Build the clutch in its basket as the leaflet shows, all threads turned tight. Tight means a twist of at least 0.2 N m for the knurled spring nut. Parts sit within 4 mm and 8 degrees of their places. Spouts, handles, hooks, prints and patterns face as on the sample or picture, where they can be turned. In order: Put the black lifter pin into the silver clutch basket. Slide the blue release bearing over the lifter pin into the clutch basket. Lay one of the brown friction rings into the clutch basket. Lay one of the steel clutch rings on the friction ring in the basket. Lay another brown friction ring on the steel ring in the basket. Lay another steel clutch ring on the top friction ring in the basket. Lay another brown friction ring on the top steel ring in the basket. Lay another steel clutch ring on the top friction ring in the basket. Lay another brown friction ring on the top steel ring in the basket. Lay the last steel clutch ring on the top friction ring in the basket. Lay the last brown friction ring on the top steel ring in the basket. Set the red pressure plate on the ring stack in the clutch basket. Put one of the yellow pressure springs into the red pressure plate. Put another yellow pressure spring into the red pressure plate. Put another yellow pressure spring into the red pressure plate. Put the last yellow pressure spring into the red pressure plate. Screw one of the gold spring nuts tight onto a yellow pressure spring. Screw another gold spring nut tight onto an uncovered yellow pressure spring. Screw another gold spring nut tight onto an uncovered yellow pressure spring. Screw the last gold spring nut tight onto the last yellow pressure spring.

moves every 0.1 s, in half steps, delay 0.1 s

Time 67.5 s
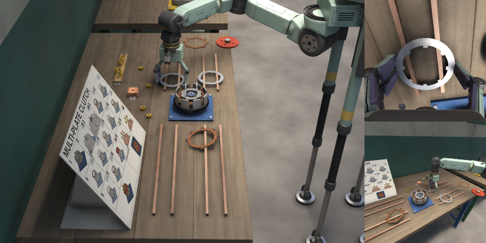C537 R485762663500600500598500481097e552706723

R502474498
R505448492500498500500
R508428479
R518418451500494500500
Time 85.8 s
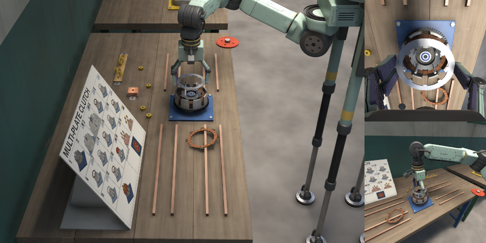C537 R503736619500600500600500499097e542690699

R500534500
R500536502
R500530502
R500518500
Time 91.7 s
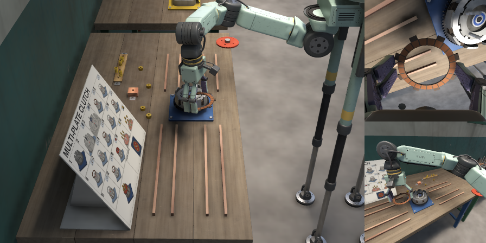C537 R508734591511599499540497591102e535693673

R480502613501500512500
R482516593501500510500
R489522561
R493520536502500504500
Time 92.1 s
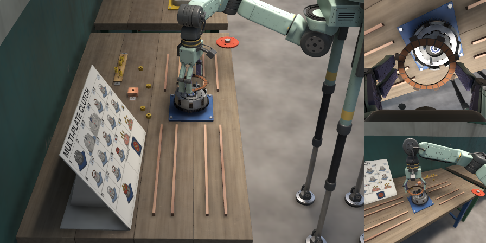C537 R504733614502600500540500592102e540692694

R497512512
R500506502
R500502500
hold
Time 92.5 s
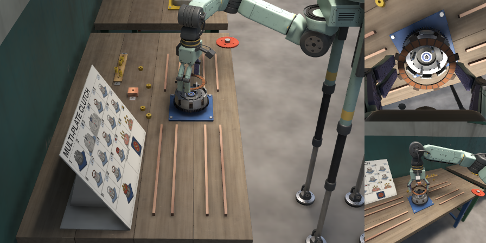C537 R503736618500600500540500592102e541694698

hold
R500508500
R500516500
R500528500
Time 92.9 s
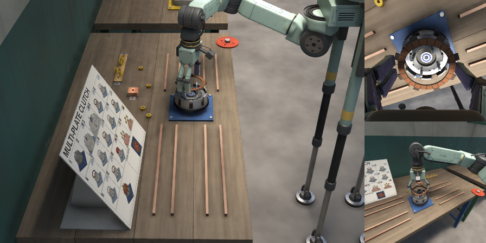C537 R503737618500600500540500592102e541694698

R500534500
R500534500
R500528500
R500518500
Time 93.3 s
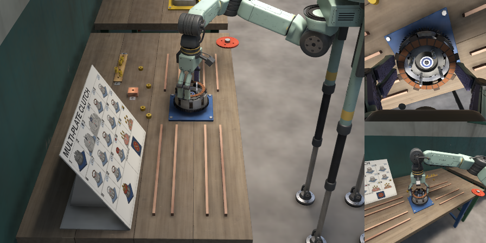C537 R503744618500600500540500592102e540697699

R500508500500498500510
R500502500500498500508
hold
hold
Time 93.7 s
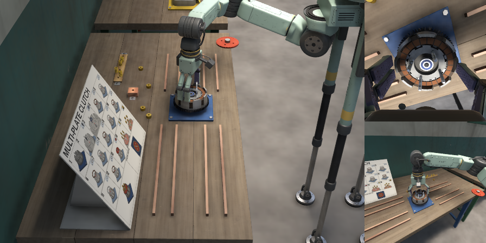C537 R503746618500600500539500592111e540698700

hold
hold
R500486500
R502470504500502500500
R510454527500508500500
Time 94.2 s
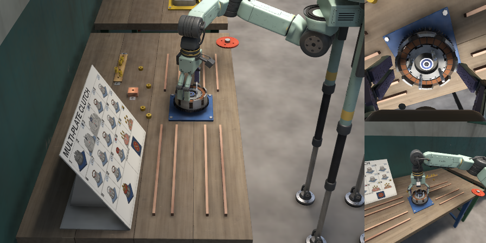C537 R503744618500600500539500592111e540698699

R519448558500516500500
R529454589500526500500
R537468612500532500500
R542482624500534498500
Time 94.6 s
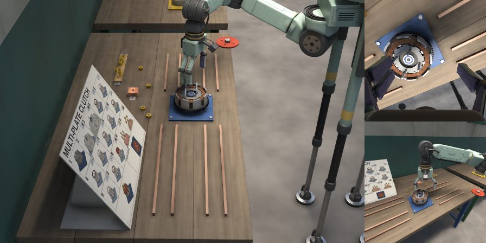C537 R507734632499600500552500586111e546693708

R543490626500534498500
R541498628500536498500
R541504628500536498500
R543508628502536498500
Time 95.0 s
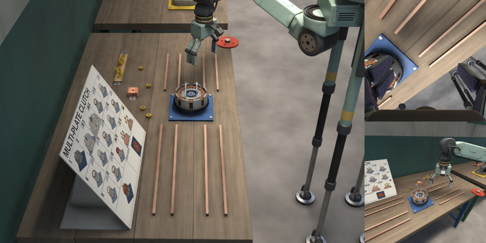C537 R516732658499600500571501570110e562693729

R543510626502536498500e612492572
R543512626500536498500e623480561
R543514628500536498500e620494552
R542518626500534498500e609514543
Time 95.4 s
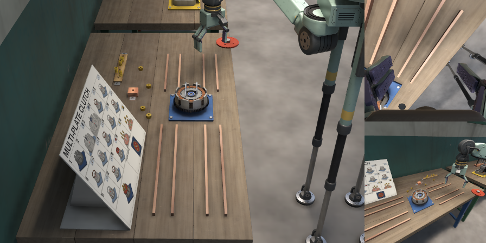C537 R525735685500600500587500549111e585692745

R540520622502532500500
R540522622502534500500
R540524620500534500500e605496513
R540530620500534498500e602492507
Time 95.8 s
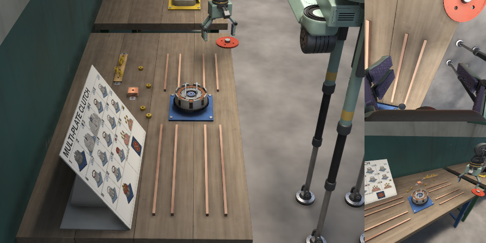C537 R534740714500600499597500524110e613696754

R540532620502534498500e588504503
R540540618502532500500
R537548608502530500500
R526554576502522500500
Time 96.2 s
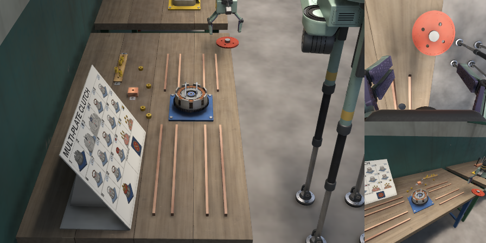C537 R541747736500600500600500503111e627698755

R514558545502512500500
R504552520
R501538506500502500500
R498520498
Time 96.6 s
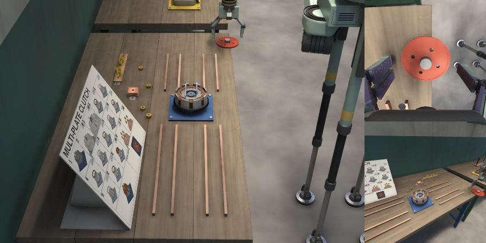C537 R544758744500600500600500495111e633704755

R500506498
hold
hold
R500506500
R500514500
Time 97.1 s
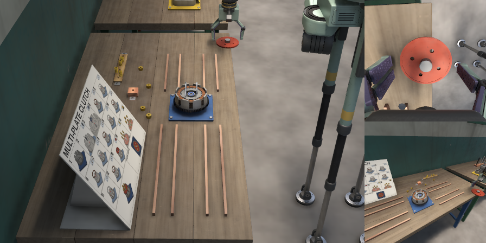C537 R544759744500600500600500494111e634705756

R502520498
R502520498
R500512500
R500506500
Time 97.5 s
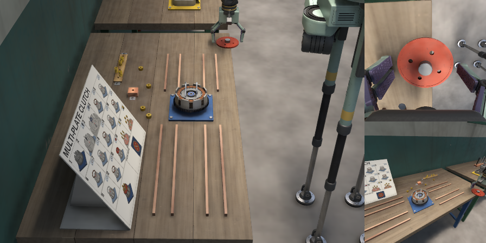C537 R544763744500600500600500494111e634707756

R500502500
R500502500500500500478
hold
hold
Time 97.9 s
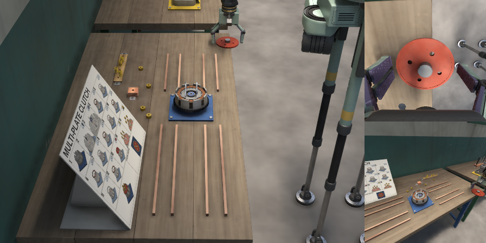C537 R544764744500600500600500494110e634707756

hold
hold
hold
hold
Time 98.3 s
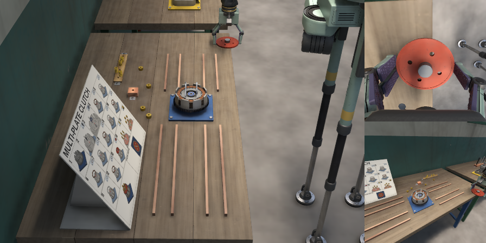C537 R544763744500600500600500494098e634707756

hold
hold
hold
R500488500
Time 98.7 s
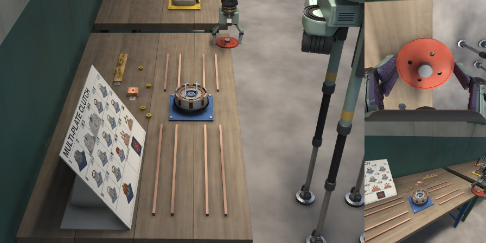C537 R544763744500600500600500494098e634707756

R500476496500498500500
R498468474500492500500
R499468444500486500500
R497466413500478500500
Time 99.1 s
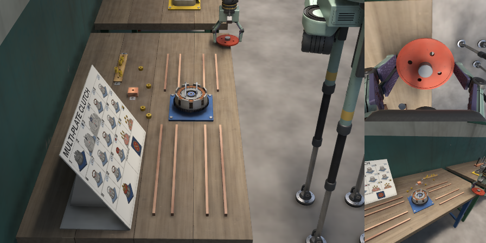C537 R544760742500600500600500496098e634705756

R497466393500472498500
R496468381500470498500
R494472379498470500500
R494472377498468500500
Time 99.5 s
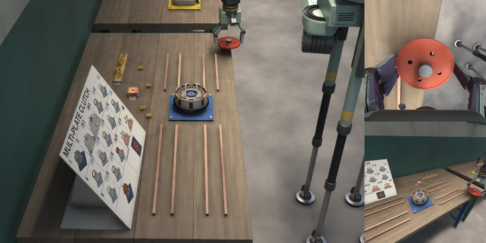C537 R544753721500600501599500515098e627700755

R496474377498468500500
R497474375498468500500
R495474375498468500500
R495476375498468500500
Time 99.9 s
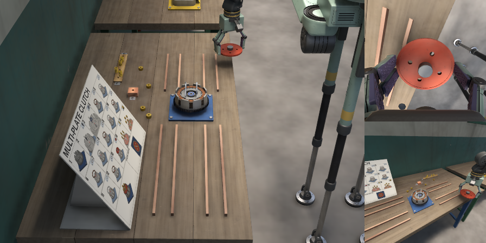C537 R543747695500600501593500537098e611695754

R495478375498468500500e399464461
R494478377498468500500e396464451
R494478377498468500500e384486446
R495478375498468500500e375504437
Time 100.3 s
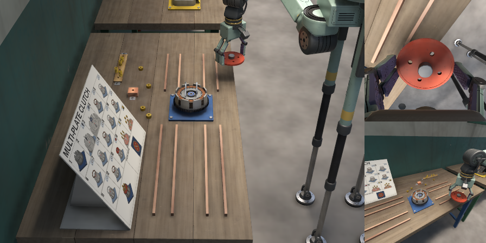C537 R543742669500600501581499558098e590687745

R495480375498468500500
R495480375498468500500
R495480375498468500500e398496403
R494484377500468500500e399512395
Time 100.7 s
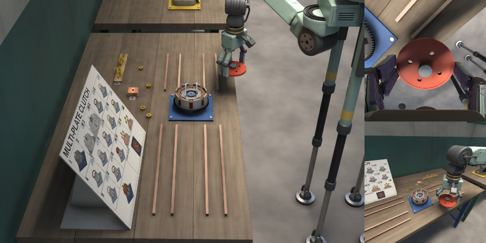C537 R542738643501600501566499576098e566685729

R494488377500470500500e413506390
R495490389498472502500
R496494409498476502500
R497500438498484502500
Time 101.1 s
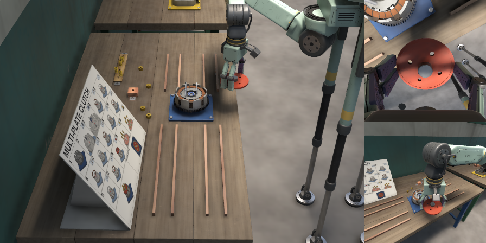C537 R541735618501600501547498588098e548686706

R497506464498492500500
R499504484498496500500
hold
hold
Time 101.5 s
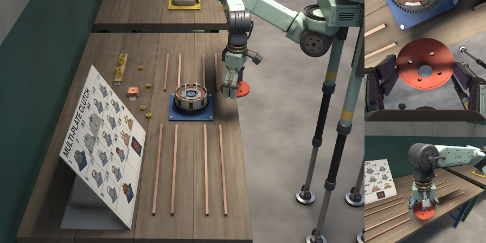C537 R541736608501600501540499592098e544686698

hold
hold
B501500500
B509498500
R498500500 B522494500
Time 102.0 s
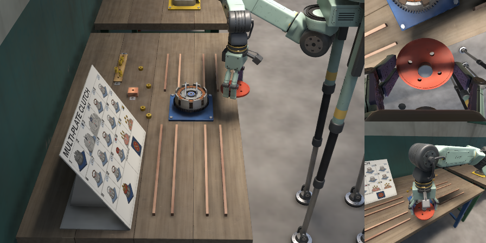C537 R541736608500600500540500592098e544686698

B537490500
B549486500
B555485500
B557485500
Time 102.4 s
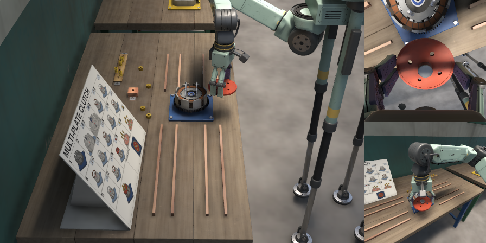C537 R527736612500600500540500592098e530686701

B552486500
B541489500
B527492500
B511497499
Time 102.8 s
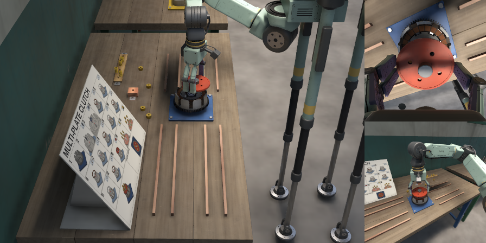C537 R505736618501600500540499592098e509686707

hold
hold
hold
hold
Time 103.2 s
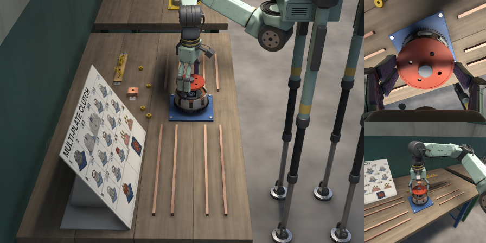C537 R503736619500600500540500592098e506686708

hold
hold
R502502500
R502506498
R502514498
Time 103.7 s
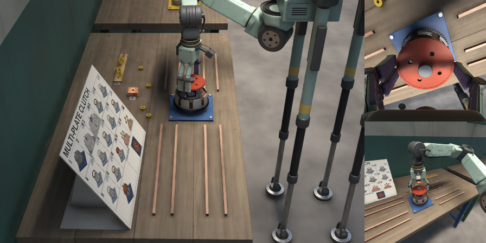C537 R503736619500600500540500592098e506686708

R502520500
R500526500
R500528500
R500526500
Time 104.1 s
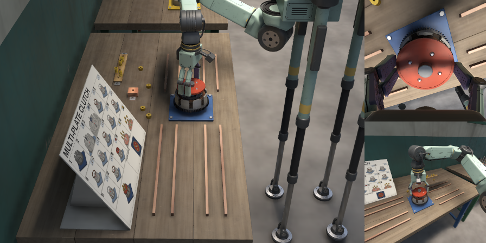C537 R503741619500600500540499592098e505688709

R500522500
R500514500
R500508500498498500510
R500502500498500500508
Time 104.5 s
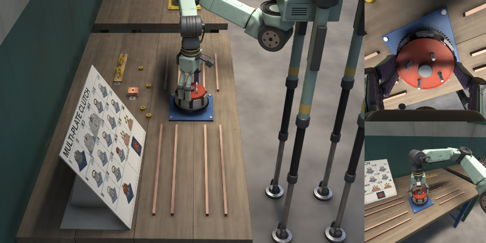C537 R503745619501600500540500592098e505690709

R500500500500500500500
hold
hold
hold
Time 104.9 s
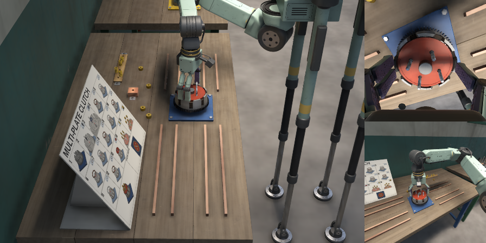C537 R503745619501600500539500592106e505690709

hold
hold
R502500500
hold
R502500500
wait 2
R500488500
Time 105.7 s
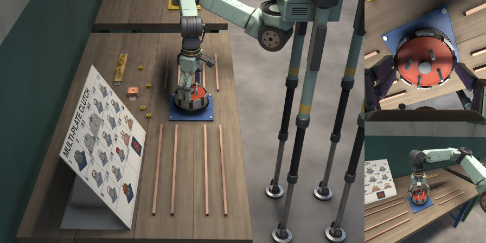C537 R504745619501600500539500592106e505690709

R496478504
R474474520500504500500
R448480540500508500500
R423486562500514500500
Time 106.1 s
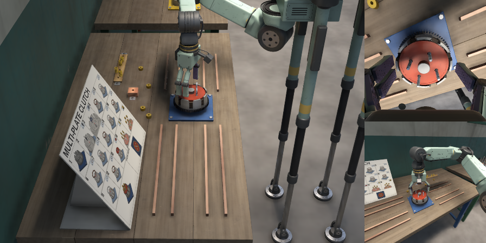C537 R498740623500600500542500591106e506689713

R410492571500516500460
R401498578500516500460
R401502578500516500460
R401504580502516502460
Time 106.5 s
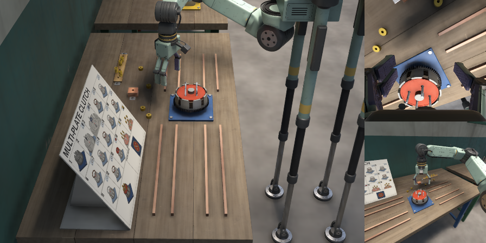C537 R481739636501600499551500586098e509691720

R401504580502516502460
R399506580502516502460
R399510580500516502460
R401512576500516502460
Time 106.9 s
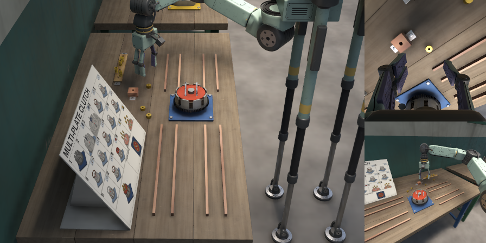C537 R460741653501600500561500580063e511695725

R403514576502516500463
R410516571502514500500
R421522562502514502500
R442532543
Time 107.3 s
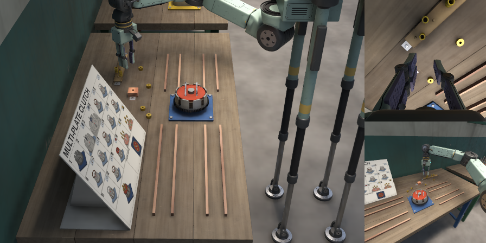C537 R440744668502600499569499572027e510698724

R468542521500504502500
R488540505500502502500
R496534500
R500518498
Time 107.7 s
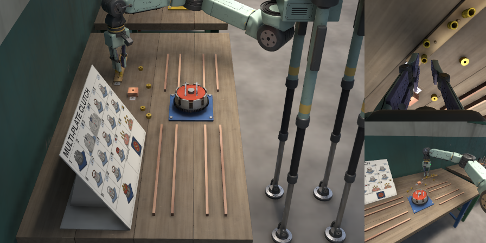C537 R434752673501600499572500570021e508702723

hold
hold
hold
R500504500
R500508500
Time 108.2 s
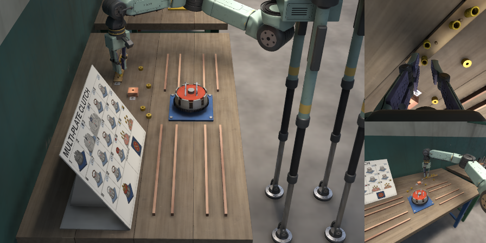C537 R434753673500600500572500570021e508703724

R500514500
R500514500
R500510500
R500506500
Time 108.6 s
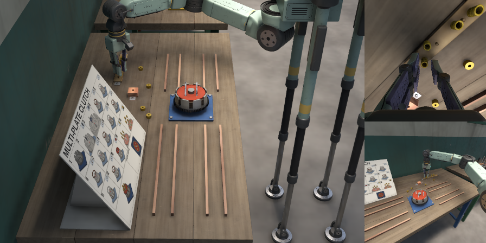C537 R434756673500600500572500570021e508704724

hold
R500500500502500500487
hold
hold
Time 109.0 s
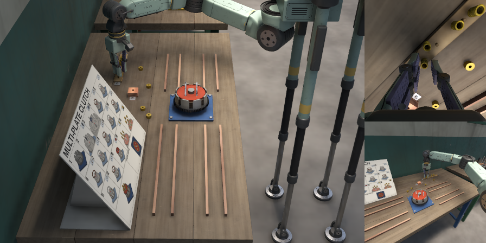C537 R434756673500600500572500570019e508704724

hold
hold
hold
R500500500500500500495
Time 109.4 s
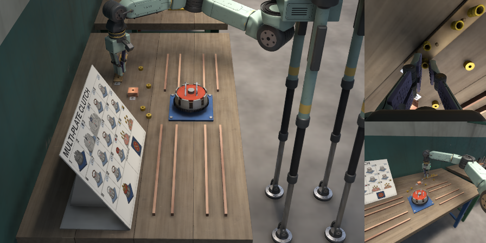C537 R434756673500600500572500570011e508704724

hold
hold
hold
hold
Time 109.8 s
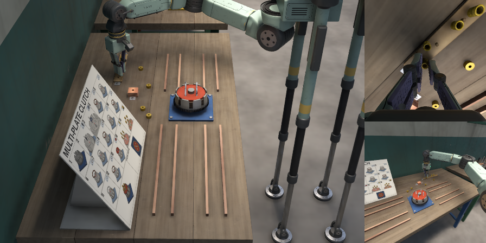C537 R434756673500600500572500570011e508704724

hold
R500488500
R502474498
R515464487500494500500
R532460475500488500500
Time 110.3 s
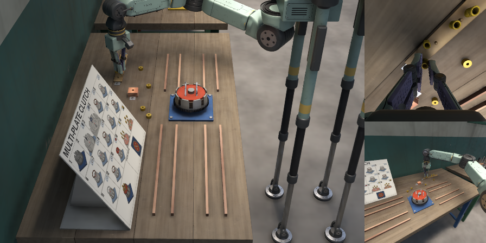C537 R435752672500600500570500571011e508702724

R558456457500480500500
R579454440498472500500
R590458429500468500500
R597460426500466498500
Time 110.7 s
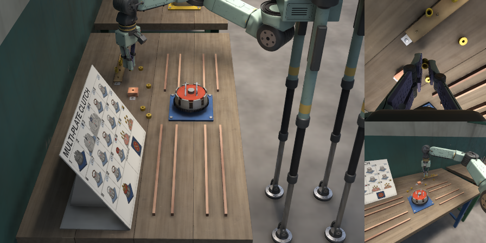C537 R448744663499600500559501581011e510698726

R599462424500466498500
R597464426498466498500
R599466422498464498500
R599470422500464498500
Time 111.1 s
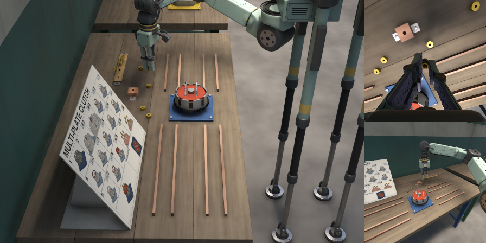C537 R468736647499600500538500593011e512693725

R601472422500466498500
R599474424500466498500
R590480429498468498500
R575488440498472498500
